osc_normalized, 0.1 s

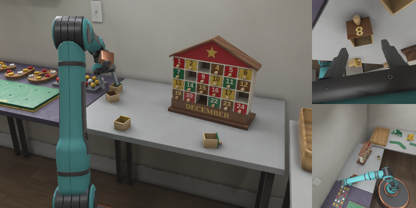R 629 292 77, -24 -57 -78, 92 -40 1, 67. Base. Camera -515 -685 671, 77 47 -43, 52 -85 1

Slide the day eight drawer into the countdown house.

[0.001, 0.004, -0.001, 0.000, 0.000, 0.000, -0.21, 0.000, 0.000, 0.000]
